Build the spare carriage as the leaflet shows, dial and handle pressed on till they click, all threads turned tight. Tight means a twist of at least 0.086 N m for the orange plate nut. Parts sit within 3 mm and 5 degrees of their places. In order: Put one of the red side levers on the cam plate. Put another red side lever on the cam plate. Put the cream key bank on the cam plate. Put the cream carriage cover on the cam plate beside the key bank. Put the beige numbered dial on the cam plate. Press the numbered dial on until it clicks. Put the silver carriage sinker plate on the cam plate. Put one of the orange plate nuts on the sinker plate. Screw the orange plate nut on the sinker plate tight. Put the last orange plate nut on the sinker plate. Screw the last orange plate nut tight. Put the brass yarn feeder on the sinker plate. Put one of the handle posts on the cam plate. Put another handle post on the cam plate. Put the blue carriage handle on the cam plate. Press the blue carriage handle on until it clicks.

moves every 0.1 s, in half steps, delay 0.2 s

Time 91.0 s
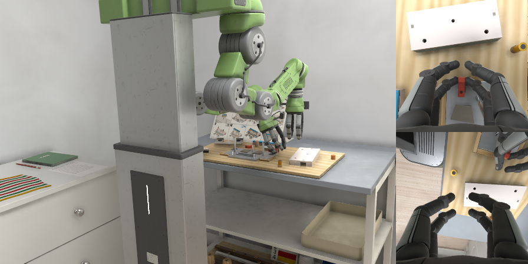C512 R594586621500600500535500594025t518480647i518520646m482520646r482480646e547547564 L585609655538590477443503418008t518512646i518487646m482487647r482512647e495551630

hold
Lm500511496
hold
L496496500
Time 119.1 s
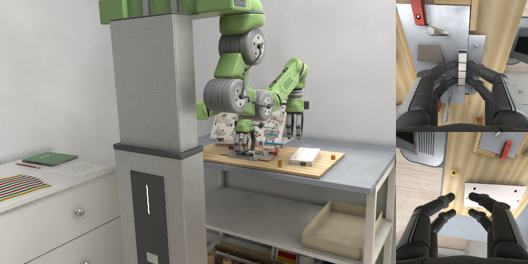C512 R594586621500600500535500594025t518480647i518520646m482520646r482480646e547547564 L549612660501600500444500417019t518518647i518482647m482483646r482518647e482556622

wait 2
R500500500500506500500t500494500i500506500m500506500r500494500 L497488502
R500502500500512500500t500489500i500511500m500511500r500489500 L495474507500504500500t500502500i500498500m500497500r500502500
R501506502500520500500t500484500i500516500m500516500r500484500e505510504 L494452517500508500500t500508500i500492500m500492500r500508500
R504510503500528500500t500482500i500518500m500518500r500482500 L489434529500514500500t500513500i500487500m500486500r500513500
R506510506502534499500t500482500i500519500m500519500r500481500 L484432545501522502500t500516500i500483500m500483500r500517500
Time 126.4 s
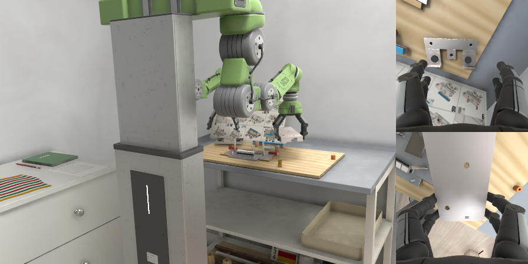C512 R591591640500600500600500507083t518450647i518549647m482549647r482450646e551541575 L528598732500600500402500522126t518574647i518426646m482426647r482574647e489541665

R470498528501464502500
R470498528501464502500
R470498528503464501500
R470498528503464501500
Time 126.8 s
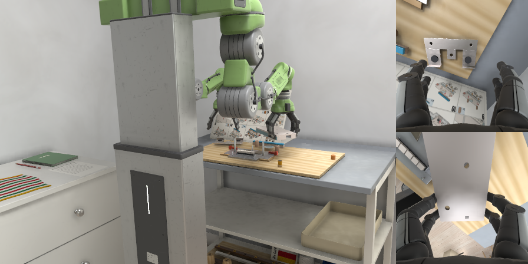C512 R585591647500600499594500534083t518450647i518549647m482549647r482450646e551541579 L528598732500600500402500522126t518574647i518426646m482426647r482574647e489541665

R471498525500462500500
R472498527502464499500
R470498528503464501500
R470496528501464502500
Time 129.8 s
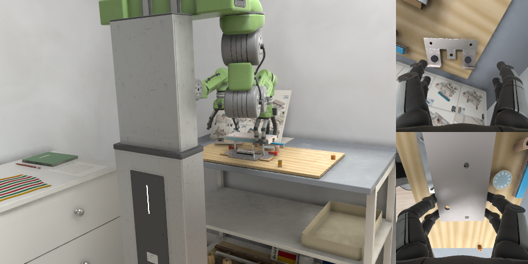C512 R571598662499600500556500583083t518450647i518549647m482549647r482450646e548546588 L528598732500600500402500522126t518574647i518426646m482426647r482574647e489541665

R499508498
R499508498
R501510497
R501510497
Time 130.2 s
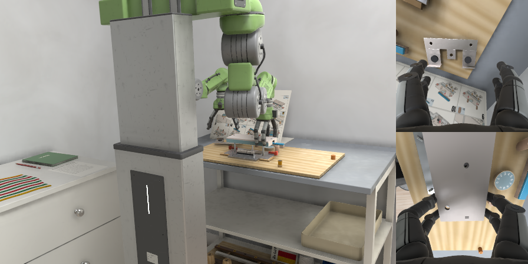C512 R571601662499600500556500583083t518450647i518549647m482549647r482450646e548547588 L528598732500600500402500522126t518574647i518426646m482426647r482574647e489541665

R498508497
R498508497
R499508498
R501510497
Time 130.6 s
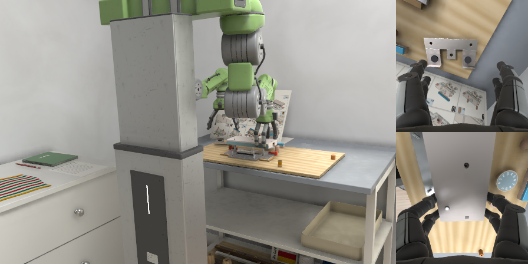C512 R571604662499600500556500583083t518450647i518549647m482549647r482450646e548548588 L528598732500600500402500522126t518574647i518426646m482426647r482574647e489541665

R501510497
R500510496
R499508498
R499508498
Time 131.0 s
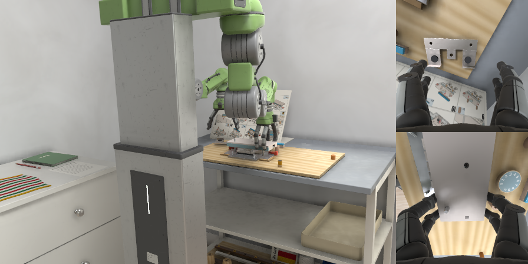C512 R571606662499600500556500583083t518450647i518549647m482549647r482450646e548549588 L528598732500600500402500522126t518574647i518426646m482426647r482574647e489541665

R499508498
R498510497
R498510497
R499510498
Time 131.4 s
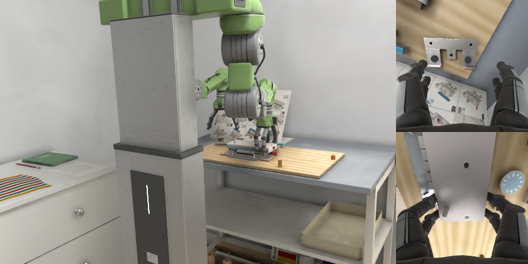C512 R571608662499600500556500583083t518450647i518549647m482549647r482450646e548550588 L528598732500600500402500522126t518574647i518426646m482426647r482574647e489541665

R501510497
R501508497
R498508497
R499506498
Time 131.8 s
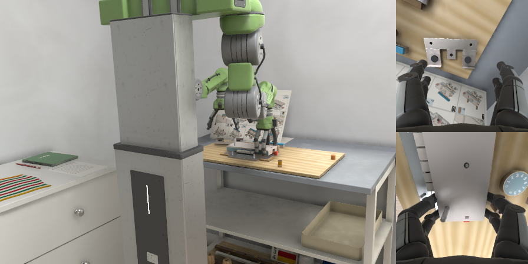C512 R571611662499600500556500583083t518450647i518549647m482549647r482450646e548551588 L528598732500600500402500522126t518574647i518426646m482426647r482574647e489541665

R499504498
hold
hold
hold
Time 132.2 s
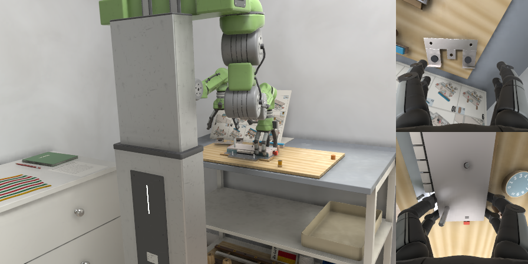C512 R571612662499600500556500583083t518450647i518549647m482549647r482450646e548552588 L528598732500600500402500522126t518574647i518426646m482426647r482574647e489541665

R501500497t500520498i500470496m500470496r500531496
Rt500499500i500500501m500500501r500500501
Ri500501500m500501500r500499500
Rt500499500i500501500m500501500r500499500
Rt500499500i500501500m500501500r500499500
Rt500498500i500502500m500502500r500498500
Rt500495500i500505500m500505500r500495500
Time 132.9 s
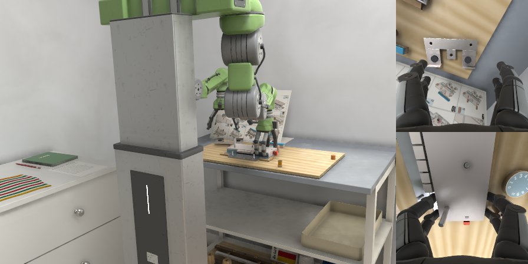C512 R571612662499600500556500583089t518447647i518552647m482552647r482447647e548552588 L528598732500600500402500522126t518574647i518426646m482426647r482574647e489541665

Rt500496500
R498498497t500498500i500503500m500503500r500498500
hold
Rt500501500r500501500
hold
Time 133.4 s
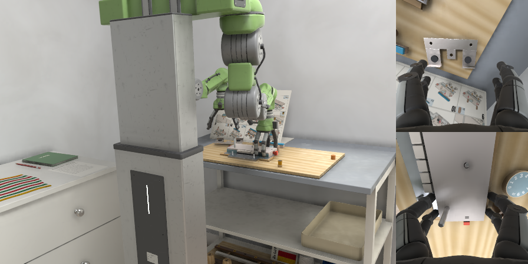C512 R571612662499600500556500583097t518443647i518556647m482556647r482443647e548552588 L528598732500600500402500522126t518574647i518426646m482426647r482574647e489541665

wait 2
R500488500
R500472500501502502500t500503500i500498500m500498500r500503500
R502446503504508503500t500508500i500492500m500492500r500509500
R504426507506512506500t500512500i500489500m500488500r500512500
R506416515508516510500i500489500m500488500r500512500
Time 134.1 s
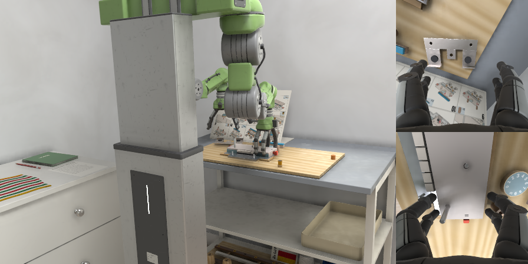C512 R572607662498600501558500581091t518447647i518554647m482554647r482446646e549549588 L528598732500600500402500522126t518574647i518426646m482426647r482574647e489541665

R506422519510520513500t500506500i500489500m500490500r500505500
R507444521510526515500t500503500i500495500m500495500r500505500
R509468525512528514500t500504500i500496500m500496500r500504500
R507488526515530515500t500499500i500493499m500492499r500509499
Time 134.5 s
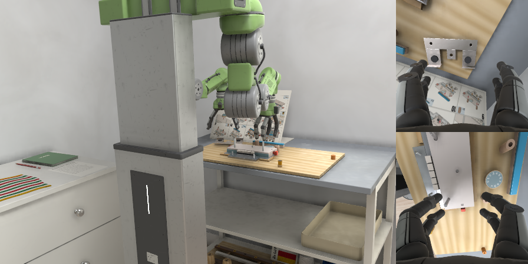C512 R573591667490599509570500572069t518457647i518542647m482542647r482456646e551541589 L528598732500600500402500522126t518574647i518426646m482426647r482574647e489541665

R507496526518532513500t500516498i500470494m500470494r500530494e510516497 Le502496503
R507500526518532513500t500503500i500496500m500496500r500504500
R507500526520530512500t500501500i500506501m500507501r500494501
R507500526519530510500
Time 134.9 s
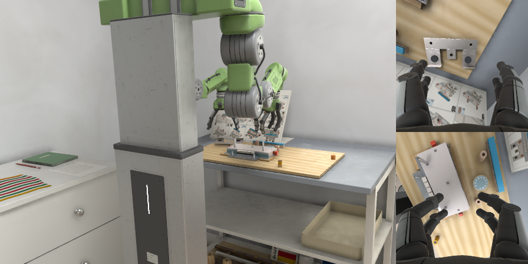C512 R574590673485596522583500556047t518464646i518527645m482526645r482473644e553543589 L528598732500600500402500522126t518574647i518426646m482426647r482574647e489541665

R507500526521532509500
R507502526523532508500
R507506526522530506500
R507514526521530504500
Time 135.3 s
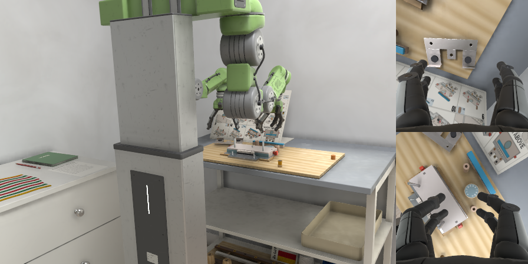C512 R576590679485591539594500535062t518461646i518539647m482539647r482461646e553547585 L528598732500600500402500522126t518574647i518426646m482426647r482574647e489541665

R506524527521532504500
R506532527523532504500
R505536525523530501500
R504538523521526500500
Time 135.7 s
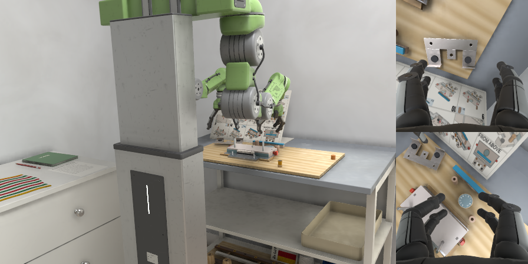C512 R578595687494582557600501510062t518461646i518539647m482539647r482461646e550553581 L528598732500600500402500522126t518574647i518426646m482426647r482574647e489541665

R502538520518522499500
R501532511511516499500
R499522503506508499500
R498510501
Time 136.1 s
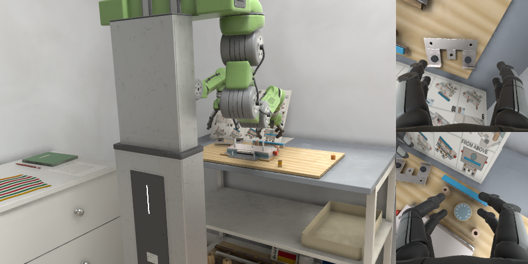C512 R579602691504575566600500493062t518461646i518539647m482539647r482461646e548559578 L528598732500600500402500522126t518574647i518426646m482426647r482574647e489541665

R499502498
hold
hold
R499510498
R501522497
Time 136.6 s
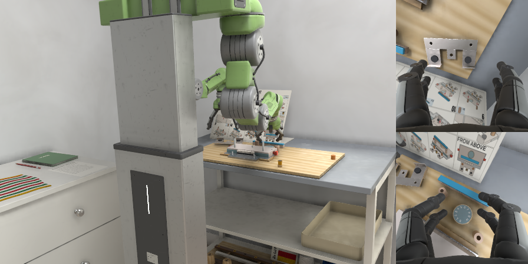C512 R579604692505574567600500492062t518461646i518539647m482539647r482461646e547559578 L528598732500600500402500522126t518574647i518426646m482426647r482574647e489541665

R500532496
R501536497
R498532497
R499518498
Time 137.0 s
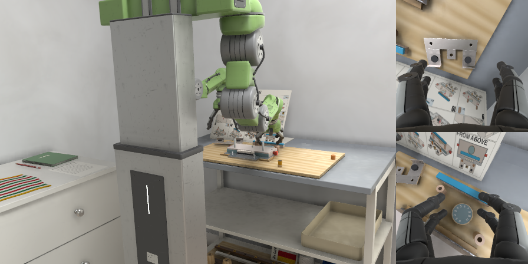C512 R580610692505574567600500492062t518461646i518539647m482539647r482461646e547561578 L528598732500600500402500522126t518574647i518426646m482426647r482574647e489541665

hold
hold
Rt500503500i500497500m500497500r500503500
Rt500505500i500495500m500495500r500505500
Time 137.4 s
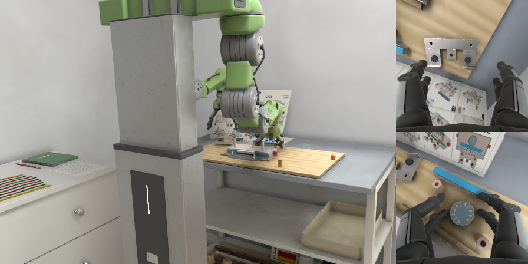C512 R580612692505574567600500492062t518461646i518539647m482539647r482461646e547562578 L528598732500600500402500522126t518574647i518426646m482426647r482574647e489541665

R500502496
Rt500505500i500495500m500495500r500505500
Rt500504500i500495500m500495500r500505500
Rm500495500r500505500
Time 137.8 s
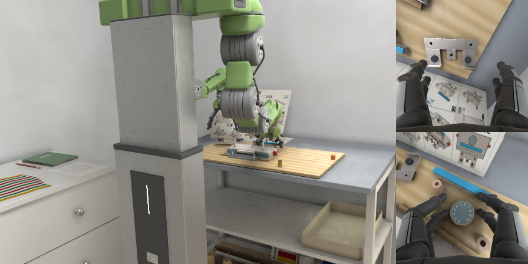C512 R580612692505574567600500492051t518466646i518534647m482537647r482465646e547562578 L528598732500600500402500522126t518574647i518426646m482426647r482574647e489541665

R499502498m500495500
Rt500508498i500489497m500489498r500511498
Rt500517496i500476493m500476494r500523494
Rt500499500i500501500m500497500r500501500
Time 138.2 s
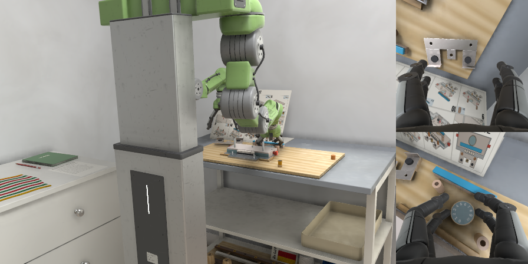C512 R580612692505574567600500492038t518472646i518527646m482533646r482469646e547562578 L528598732500600500402500522126t518574647i518426646m482426647r482574647e489541665

hold
hold
Rt500496501i500507501
R499500498m500497500
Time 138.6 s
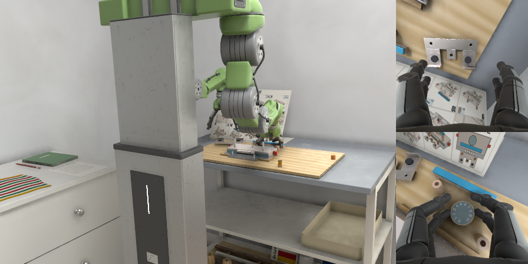C512 R580612692505574567600500492042t518470646i518528646m482532646r482468646e547562578 L528598732500600500402500522126t518574647i518426646m482426647r482574647e489541665

R499494498
R494480494r500502500
R490460490500496500500m500496500r500503500
R477448479500492500500
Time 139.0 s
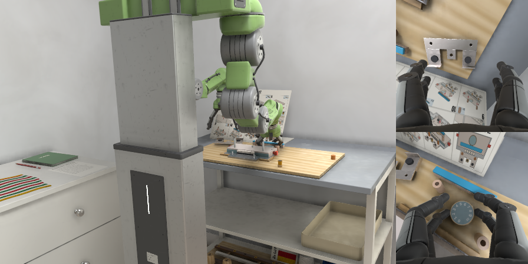C512 R579611691505574567600500492045t518469647i518530646m482532647r482467647e547561577 L528598732500600500402500522126t518574647i518426646m482426647r482574647e489541665

R461440471500488500500r500504500
R445450459500482500500m500496500
R436466451500476500500r500505500
R433486450500476500500
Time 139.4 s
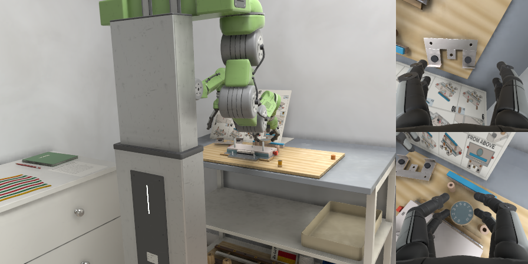C512 R569599684498574567600500503045t518469647i518531646m482532647r482467647e544559571 L528598732500600500402500522126t518574647i518426646m482426647r482574647e489541665

R441502455500478500500m500496499r500505499
R456512467499484503500m500495499r500505499
R476514481499490503500r500506499
R489510492m500495499
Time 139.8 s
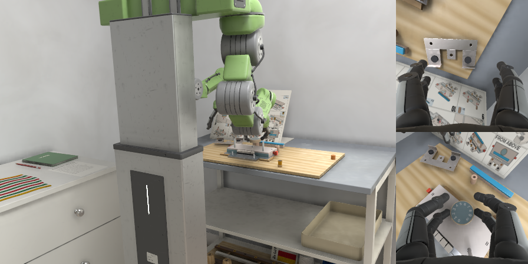C512 R558600676489574566599500517045t518469647i518531646m482532647r482468647e540560562 L528597732500600500402500522126t518574647i518426646m482426647r482574647e489541666

R495504496
Rm500495498
Rm500494498r500506498
hold
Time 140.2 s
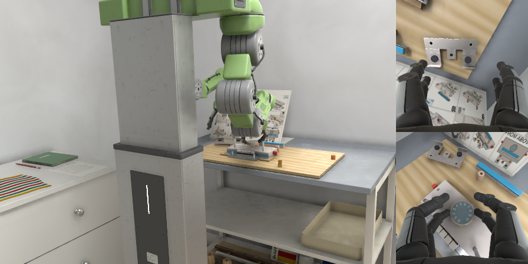C512 R557601676488574566598500518045t518469647i518531646m482532647r482468647e540560561 L528598732500600500402500522126t518574647i518426646m482426647r482574647e489541666

Rr500507498
hold
R500500500
R500502500
R500504500m500493499r500507499
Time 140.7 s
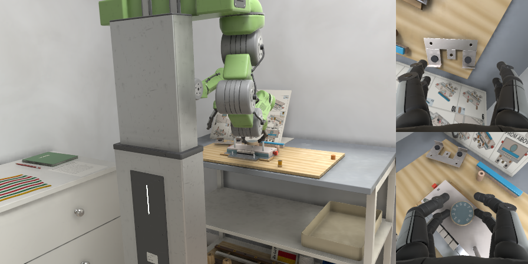C512 R557601676488574566598500518045t518469647i518531646m482532646r482468646e540560561 L528598732500600500402500522126t518574647i518426646m482426647r482574647e489541665

R499506498
R499506498r500508499
R499508498
R501508497
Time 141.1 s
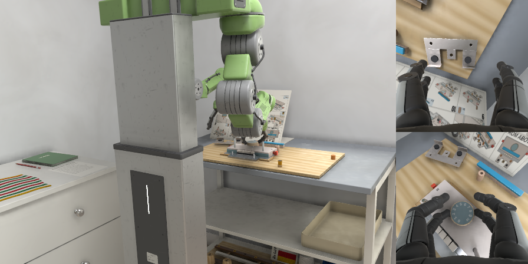C512 R557602676488574566598500518045t518469647i518531646m482532646r482468646e540561561 L528598732500600500402500522126t518574647i518426646m482426647r482574647e489541665

R501506497
R499502498m500492499
R499500498
hold
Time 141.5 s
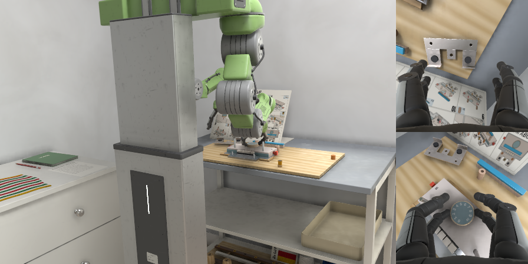C512 R558604676488574566598500518045t518469647i518531646m482532646r482468647e540561561 L528598732500600500402500522126t518574647i518426646m482426647r482574647e489541665

Rr500509498
Rm500492499
R499500498
R499504498m500491499
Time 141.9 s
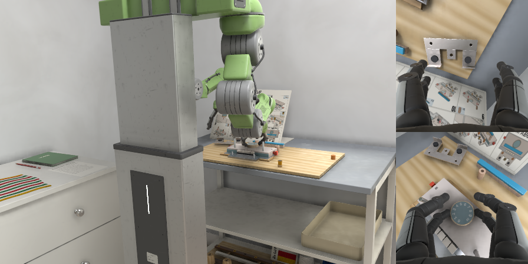C512 R558604676488574566598500518045t518469647i518531646m482532647r482469647e540561561 L528598732500600500402500522126t518574647i518426646m482426647r482574647e489541665

R499506498t500494500i500506500m500498499r500502499
Rm500499499r500501499
Ri500506500m500500499r500500499
Rr500499500
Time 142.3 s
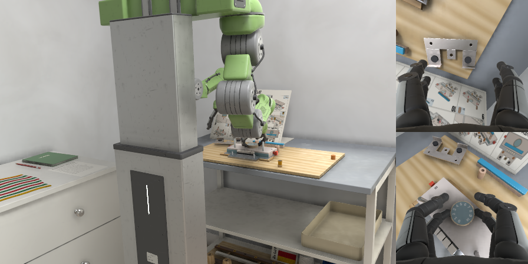C512 R558605676488574566598500518053t518465647i518534646m482533646r482468646e540562561 L528598732500600500402500522126t518574647i518426646m482426647r482574647e489541665

Rm500501500
Rr500498500
Rm500502500r500498500
R501498497m500503500r500497500
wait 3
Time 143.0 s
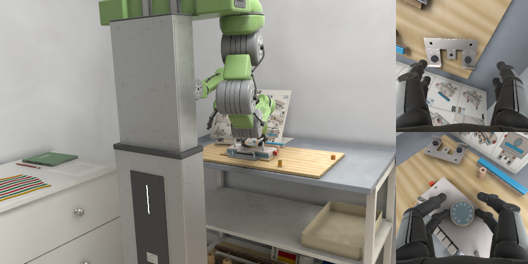C512 R558605676488574566598500518058t518463647i518537646m482535646r482465646e540562561 L528598732500600500402500522126t518574647i518426646m482426647r482574647e489541665

R499492498
R499484498
R499480498
R499480498
hold
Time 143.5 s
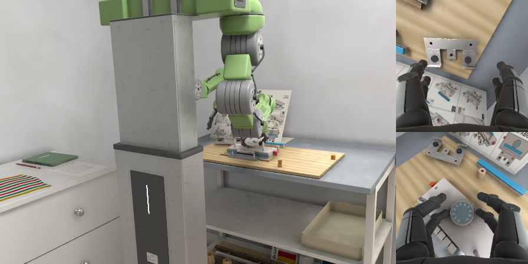C512 R558602676488574566598500518058t518463647i518537646m482536646r482464646e540561561 L528598732500600500402500522126t518574647i518426646m482426647r482574647e489541665

R499494498
R499498498
Rt500506500i500495500m500495500r500505500
Rt500511500i500489500m500489500r500511500
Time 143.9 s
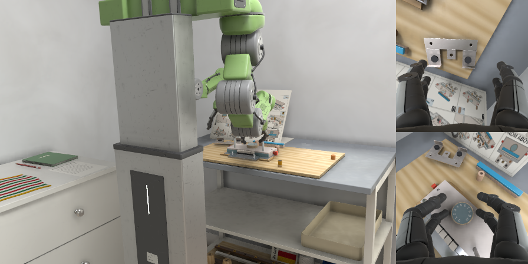C512 R558601676488574566598500518058t518463647i518537646m482536646r482464646e540560562 L528598732500600500402500522126t518574647i518426646m482426647r482574647e489541665

Rt500512500i500488500m500488500r500512500
Rt500512500i500488500m500489500r500511500
Rt500501500i500499500m500499500r500501500
Rt500511496i500484495m500484495r500516495
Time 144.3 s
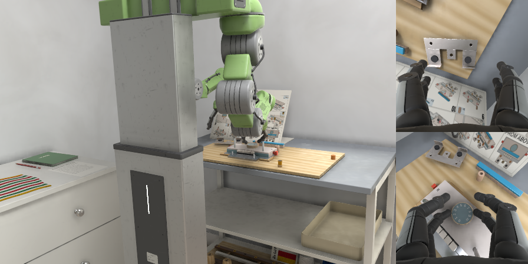C512 R558601676488574566598500518037t518474647i518527646m482527646r482474646e540560562 L528598732500600500402500522126t518574647i518426646m482426647r482574647e489541665

Rt500502500i500498500m500499500r500501500
Rt500504501i500497501m500497501r500503501
Rt500506499i500491498m500492498r500508498
Rt500523489i500467484m500467484r500532484
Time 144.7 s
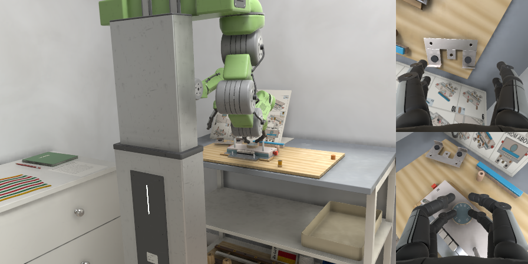C512 R558601676488574566598500518021t518482645i518518645m482518644r482482644e540560562 L528598732500600500402500522126t518574647i518426646m482426647r482574647e489541665

Rt500502500i500497500m500498500r500502500
Rt500492503i500510504m500509504r500491504
R499500498i500515506r500487506
R499504498m500508503
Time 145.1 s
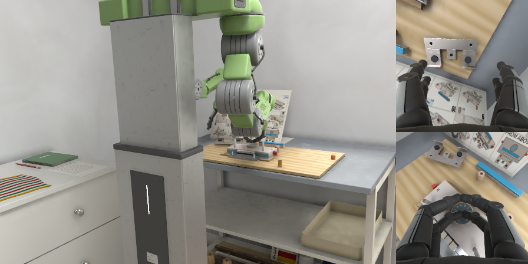C512 R558601676488574566598500518007t518487645i518510644m482511644r482489644e540560562 L528598732500600500402500522126t518574647i518426646m482426647r482574647e489541665

R499508498
R499508498
R498512497m500502501
R499518498r500498501
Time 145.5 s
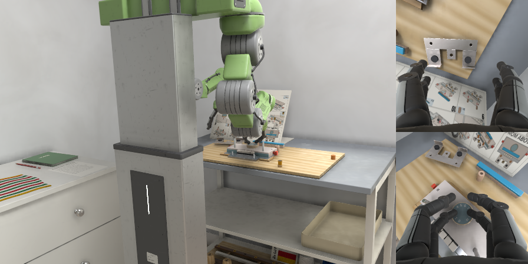C512 R557601676488574566598500518022t518481646i518519646m482517646r482482646e540561562 L528597732500600500402500522126t518574647i518426646m482426647r482574647e489541665

R501522497m500503501
R500526496r500497501
R498530497
R498532497m500504502r500497502
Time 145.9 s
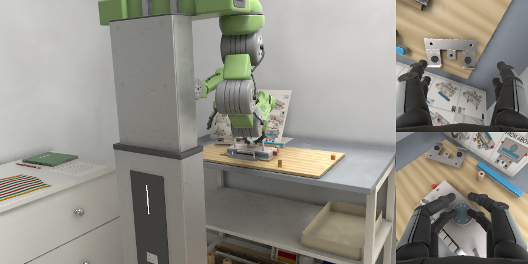C512 R558601676488573567598500518022t518481646i518519646m482517646r482482646e540561562 L528597732500600500402500522126t518574647i518426646m482426647r482574647e489541666

R498532497
Rm500505503
Rr500497503
Rm500506503
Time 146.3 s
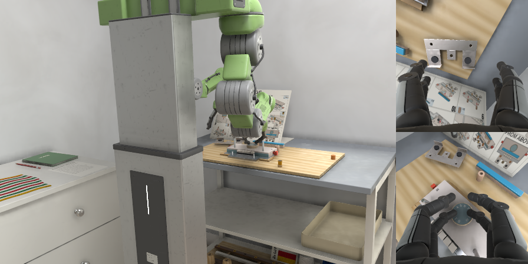C512 R558602676488573567598500518022t518481646i518519646m482517645r482482645e540561562 L528597732500600500402500522126t518574647i518426646m482426647r482574647e489541666

hold
Rm500507503r500496503 Lt500501499i500498499m500498499r500502499
Lt500509495i500491496m500491496r500509496
Rm500507504 Lt500518488i500481489m500481489r500519489
Rm500508504r500495504 Lt500523483i500476484m500475484r500525484
Lt500519485i500479485m500479485r500521485
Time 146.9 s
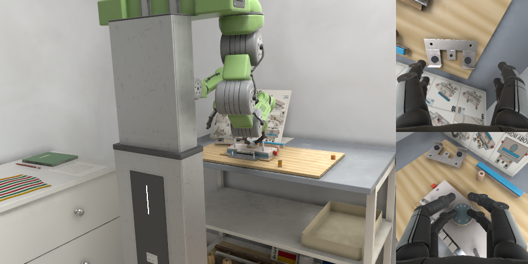C512 R558602676488573567598500518022t518481646i518519646m482517645r482482646e540561562 L528597732500600500402500522126t518582642i518418643m482419643r482581643e489541666

Rm500509504
R499534498r500494503
hold
Rm500510503r500493503
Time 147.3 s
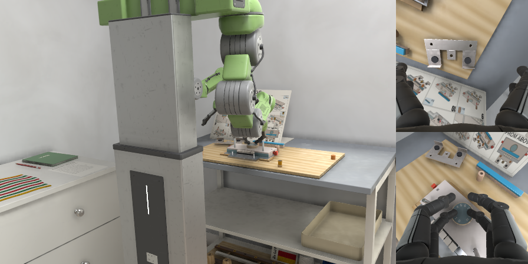C512 R558602676488573567598500518022t518481646i518519646m482517646r482482646e540561562 L527597732500600500402500522126t518601627i518399629m482400630r482601629e489541666

R499530498 L501502502500498500500t500494505i500507504m500507504r500493504
R499522498r500493503 L504502503500492500500t500489509i500513508m500512508r500487508
R507512496497498499500m500511504 L504504503500484500500t500489509i500513508m500513508r500487508
R524500494495498498500m500512504r500492503 L503504501500474500500t500489509i500512508m500511508r500488508
R547494490489496497500t500497500i500504500m500514502r500490502 L503502496500468500500t500494503i500506503m500505502r500494503
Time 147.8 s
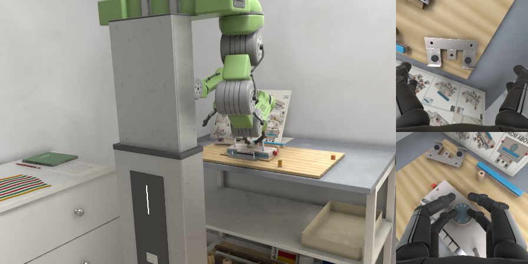C512 R559601676487574566598500519022t518481646i518519646m482521648r482479648e540561562 L528598732500600500401500513126t518591636i518410637m482411637r482590636e490540666

R571496484484494495500m500504499r500494500 L502500495500464500500t500481508i500526510m500525509r500474510
R590498480481494495500t500497500m500496497r500498499 L502500495500462500500t500497502i500502502m500502501r500498502
R598500478479494496500m500493497r500504498 L502500495500462500500t500488505i500518507m500520508r500482507
R598502475478492494500r500506498 L502502495500464500500t500502501i500494499m500494499r500506499
